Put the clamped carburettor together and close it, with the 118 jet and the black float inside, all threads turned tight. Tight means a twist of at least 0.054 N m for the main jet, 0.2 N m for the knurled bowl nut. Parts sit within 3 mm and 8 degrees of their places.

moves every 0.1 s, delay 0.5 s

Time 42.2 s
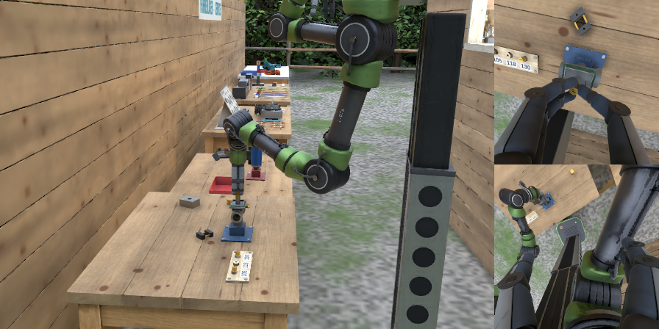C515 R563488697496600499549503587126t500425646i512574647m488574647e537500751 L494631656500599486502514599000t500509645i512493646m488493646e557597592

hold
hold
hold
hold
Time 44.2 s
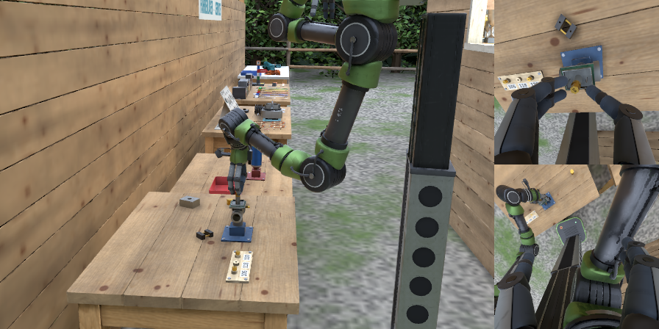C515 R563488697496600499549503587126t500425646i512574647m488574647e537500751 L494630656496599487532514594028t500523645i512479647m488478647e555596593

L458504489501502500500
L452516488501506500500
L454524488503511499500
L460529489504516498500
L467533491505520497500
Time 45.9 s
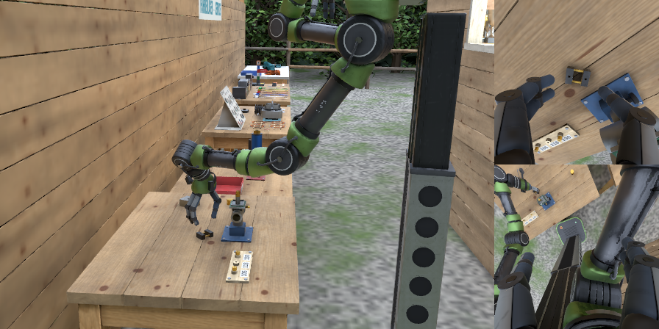C515 R562488697496600499549503587126t500425646i512574647m488574647e537500751 L466654650499600499573501568065t500542645i512459647m488459647e530585599

L502508500500501500500t500497500i500503500m500503500
L503516500t500496500
L503521500t500498500
L502520500500501500500t500495500i500504500m500504500
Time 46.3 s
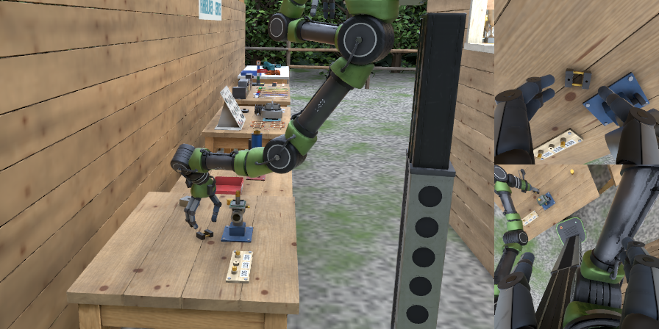C515 R563488697496600499549503587126t500425646i512574647m488574647e537500751 L466656650500600500576500565065t500542645i512459647m488459647e529585600

L501517499t500501500i500501500m500501500
L501514499t500501500
L501509499i500499500m500499500
hold
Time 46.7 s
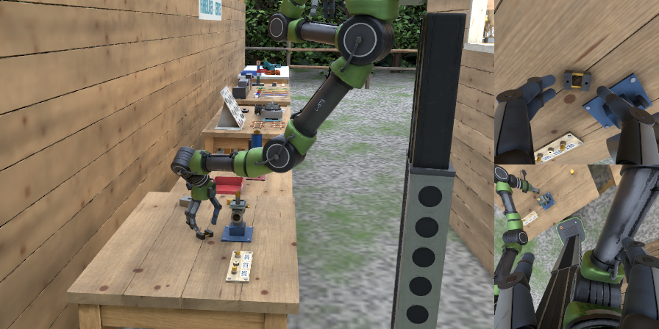C515 R563488697496600499549503587126t500425646i512574647m488574647e537500751 L467660650500600500576500564061t500539645i512461647m488461647e529584600

L501501499
hold
hold
Lt500495500i500505500m500505500
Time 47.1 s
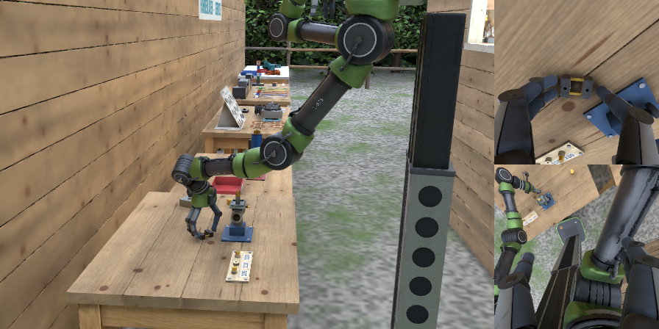C515 R563488697496600499549503587126t500425646i512574647m488574647e537500751 L467665650500600500577500564059t500539645i512463647m488463647e527583601

hold
Lt500495500i500505500m500505500
Lt500495500i500505500m500505500
Lt500495500i500505500m500505500
Lt500495500i500505500m500505500
Lt500499500i500501500m500501500
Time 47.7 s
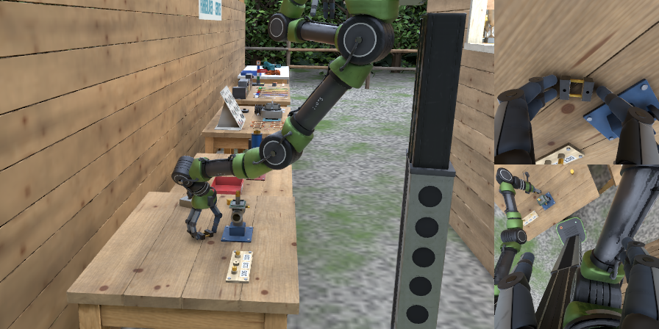C515 R563488697496600499549503587126t500425646i512574647m488574647e537500751 L467666650500600500577500564055t500537645i512465647m488464647e526582602

Lt500496499i500503499m500503499
Lt500493498i500505499m500505499
hold
Lt500493499i500506499m500506499
L500497499
L501490499500498500500
L501478499500494500500
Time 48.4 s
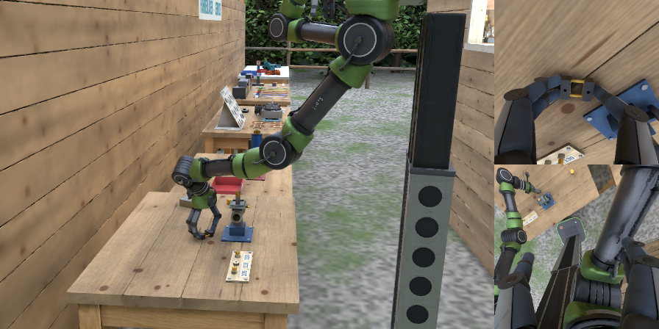C515 R563488697496600499549503587126t500425646i512574647m488574647e537500751 L467666650500600500577500564045t500532646i512470647m488470647e526582602

L504464499500488500500
L507450499500482500500
L512440500500478500500
L517436501500476500500
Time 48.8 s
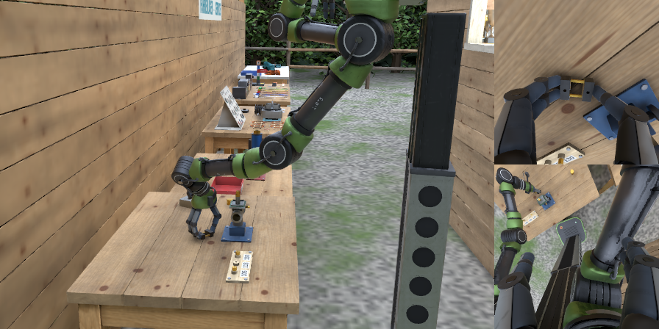C515 R563488697496600499549503587126t500425646i512574647m488574647e537500751 L467666650500600500577500564044t500531645i512470647m488470647e526582602

L523436503500475500500
L529438504500475500500
L535441505501475500500
L541446506501474500500
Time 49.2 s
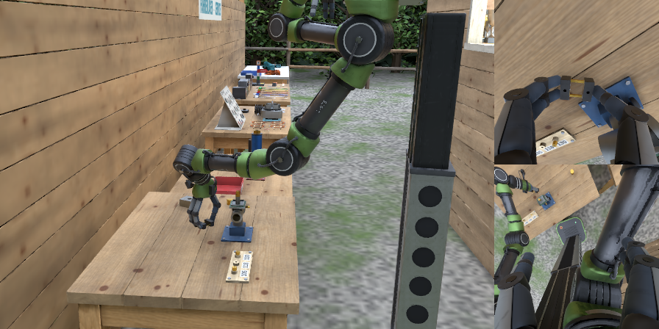C515 R562488697496600499549503587126t500425646i512574647m488574647e537500751 L467654651500600500567500574044t500531645i512470647m488470647e531586599

L546457507501475499500
L550473508500476499500
L544491506500480499500
L531506504500485500500
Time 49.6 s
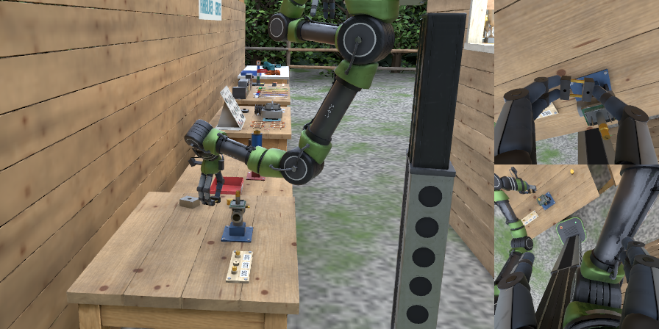C515 R563488697496600499549503587126t500425646i512574647m488574647e537500751 L474634652499600499545501589044t500531645i512470647m488470647e541591595

L516512501500490500500
L507510500
hold
L501502499
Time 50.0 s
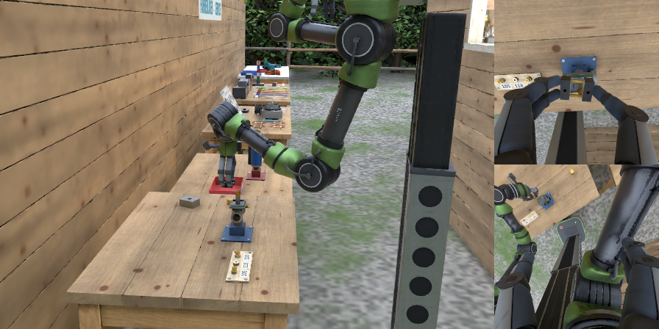C515 R563488697496600499549503587126t500425646i512574647m488574647e537500751 L490621654500600500516500599044t500531645i512470647m488470647e554597591

hold
hold
hold
L500500499501499500500
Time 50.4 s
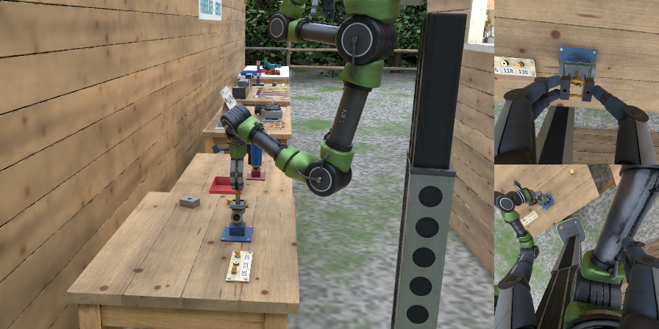C515 R563488697496600499549503587126t500425646i512574647m488574647e537500751 L494624655500600500508501600044t500531645i512470647m488470647e558598589

hold
L499502499
L500503498
L500505498
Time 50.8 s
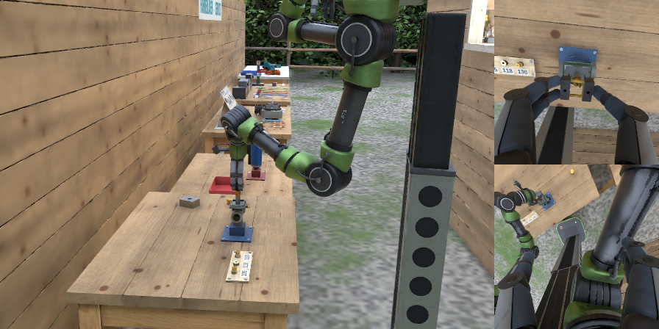C515 R563488697496600499549503587126t500425646i512574647m488574647e537500751 L494625655500600500507500600044t500531645i512470647m488470647e559598589

L501506498
L501506499
L501507499
L501507499
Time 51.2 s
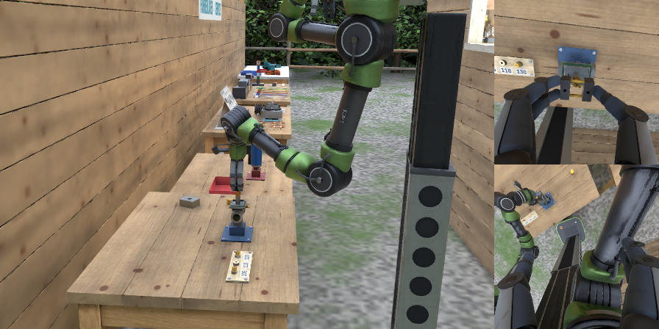C515 R563488697496600499549503587126t500425646i512574647m488574647e537500751 L494625655500600500507500600044t500531645i512470647m488470647e559598589

L501507499
L501507499
L501507499
L501507499
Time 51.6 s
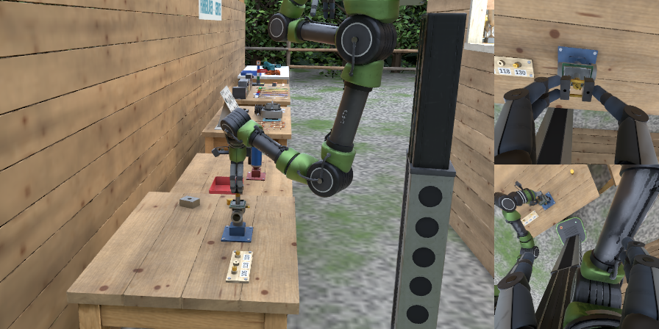C515 R563488697496600499549503587126t500425646i512574647m488574647e537500751 L494627655500600500507500600044t500531645i512470647m488470647e559598588

L500506499
L500505499
L501505498
L501504498
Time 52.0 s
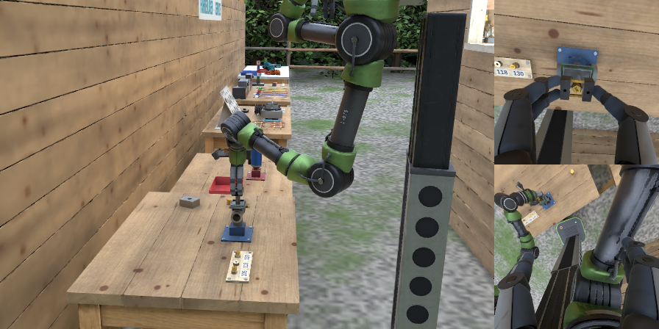C515 R563488697496600499549503587126t500425646i512574647m488574647e537500751 L494630655500600500507500600044t500531645i512470647m488470647e560598588

L501504498
L501505499
L501506499
L501507499
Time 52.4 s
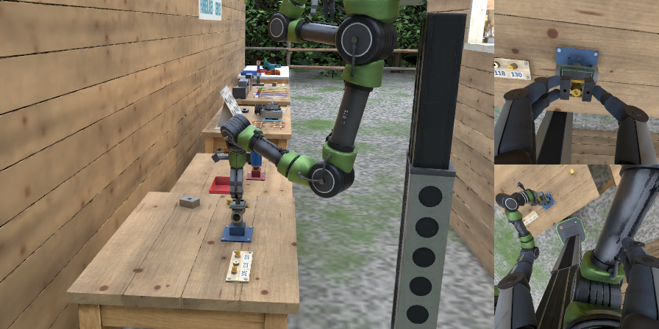C515 R563488697496600499549503587126t500425646i512574647m488574647e537500751 L494632655500600500507500600044t500531645i512470647m488470647e560598588

L501507499
L501507499
L501507499
L501506499
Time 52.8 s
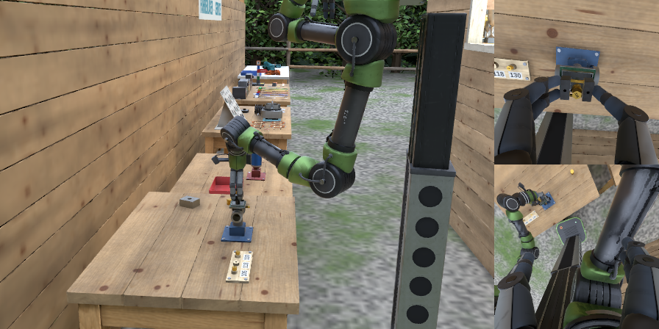C515 R563488697496600499549503587126t500425646i512574647m488574647e537500751 L494633655500600500507500600044t500531645i512470647m488470647e560598587

L500505499
L500504499
L500504499
hold
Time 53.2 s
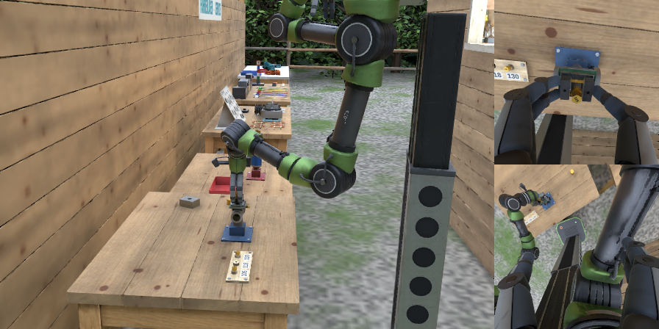C515 R563488697496600499549503587126t500425646i512574647m488574647e537500751 L494636655500600500507500600044t500531645i512470647m488470647e561598587

L501501498
hold
hold
Lt500497499i500503499m500503499
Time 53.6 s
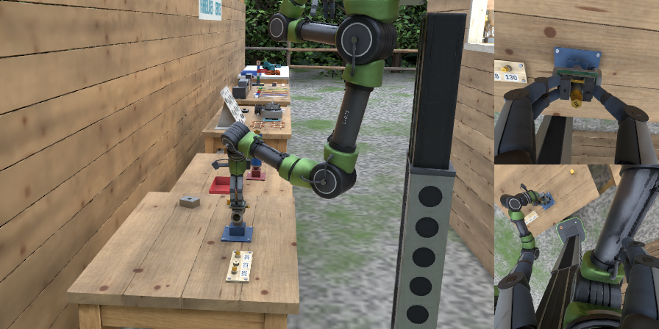C515 R563488697496600499549503587126t500425646i512574647m488574647e537500751 L494638655500600500507500600044t500531645i512470647m488470647e561599587

L501499499t500499500i500500501m500500501
Lt500501500i500498500m500498500
L501497499t500503500i500497500m500497500
L501491499t500504500i500496500m500496500
L500483498500500502500t500508500i500492500m500493500
L499476495500499507500t500511500i500489500m500490500
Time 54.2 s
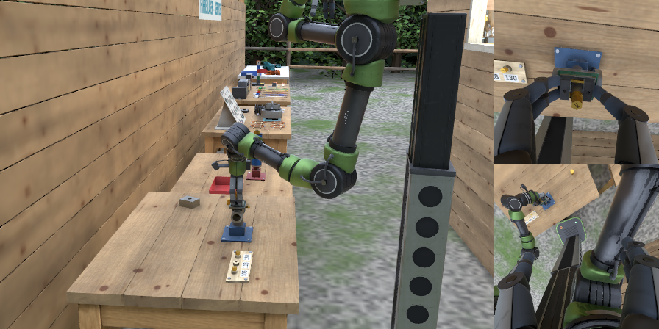C515 R563488697496600499549503587126t500425646i512574647m488574647e537500751 L494638655500600500507500600045t500532645i512470647m488470647e561599587

L497473492500499513500
L494472485500498518500t500505500
L490473479501498522500
L486476473501498524500
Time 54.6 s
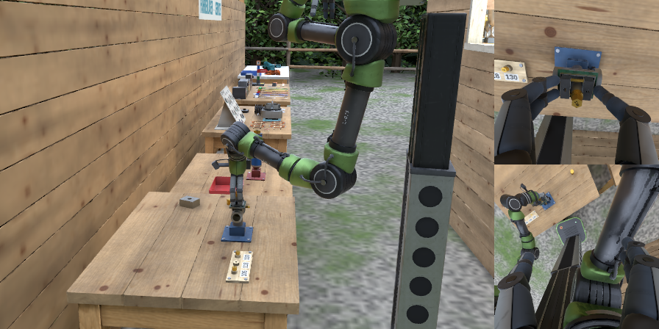C515 R563488697496600499549503587126t500425646i512574647m488574647e537500751 L494637655500600500507500600052t500535645i512466647m488466647e561599587

L483480470500498525500m500499500
L482484468500498525500
L481487468500498525500
L480489467500498525500
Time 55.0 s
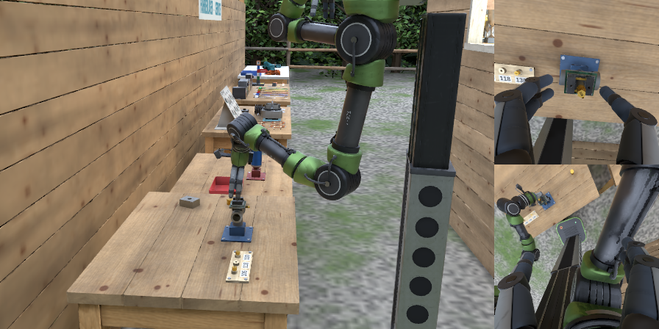C515 R563488697496600499549503587126t500425646i512574647m488574647e537500751 L491627652482598500505500600070t500544646i512457647m488457647e566599584

L480491466500498525500
L480493466500498525500
L480496466501498525500
L481499468501498524500
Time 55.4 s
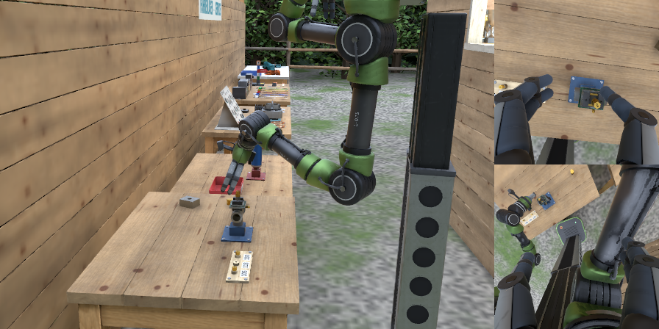C515 R563488697496600499549503587126t500425646i512574647m488574647e537500751 L485622642456590501503501600071t500544646i512456647m488457647e575600577

L483503471500498522500
L488506478500498517500
L493507486500499512500
L497505492
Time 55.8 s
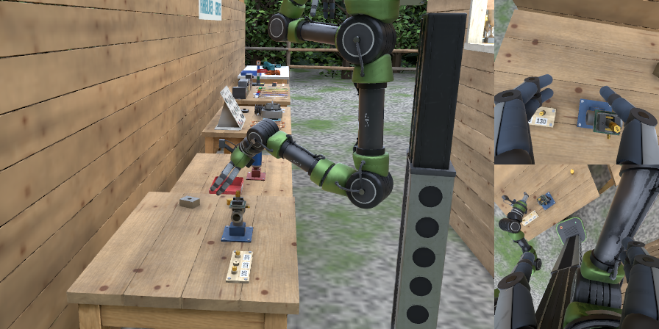C515 R563488697496600499549503587126t500425646i512574647m488574647e537500751 L477619632434575500500500600071t500544646i512456647m488457647e585599570

L499503496500500504500
hold
hold
hold
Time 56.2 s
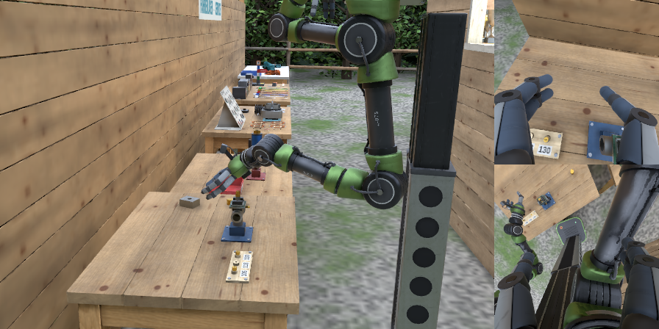C515 R563488697496600499549503587126t500425646i512574647m488574647e537500751 L472620625421561499499500600071t500544646i512456647m488457647e592598567

hold
B500498499
B501493496
B503486491
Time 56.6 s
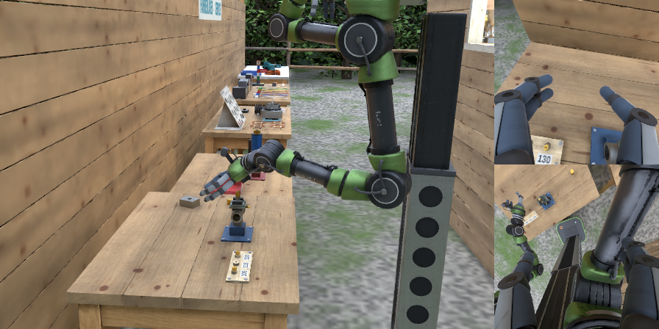C515 R563488697496600499549503587126t500425646i512574647m488574647e537500751 L472621624418557499499500600071t500544646i512456647m488457647e594598567

B505479487
B507471482
B508464478
B508458474
B509453471
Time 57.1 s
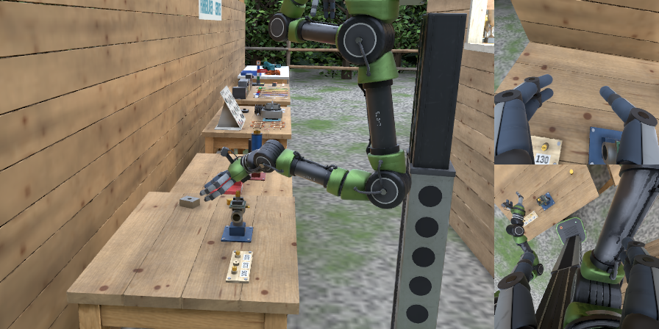C515 R564488699496600500550503587126t500425646i512574647m488574647e539500755 L472621627418557500500499600071t500544646i512456647m488457647e594598570

B510448468
B511444465
B512440463
B512437461
